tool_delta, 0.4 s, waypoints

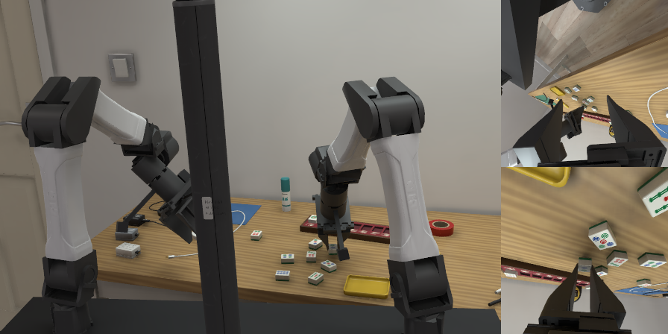R 153 604 1221, 3 81 59, -100 0 4, 21. L -155 520 1135, 66 75 -6, -46 46 76, 75. Camera 634, -2 31 95, 100 6 0

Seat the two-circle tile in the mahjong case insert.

R402509507508483524490
